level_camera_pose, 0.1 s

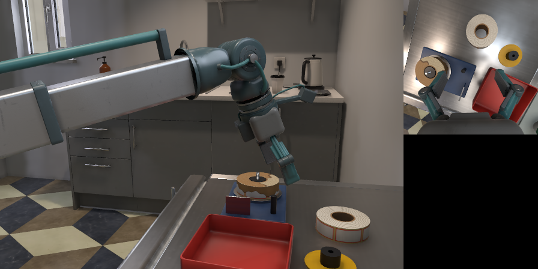R 149 228 651, 38 92 10, 15 5 -99, 96. Camera 346, 0 23 97, 100 1 0
R537557413538592510515505401096

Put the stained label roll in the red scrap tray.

R530557428549586516523505403096
